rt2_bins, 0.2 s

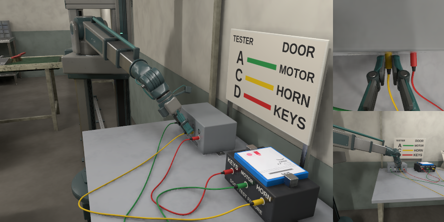R 583 503 62, 13 58 -80, 87 32 37, 11. Base. Camera 1537 460 487, -94 -4 -35, -4 100 0

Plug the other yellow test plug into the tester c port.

0 128 128 128 128 128 128 180 128 128 128
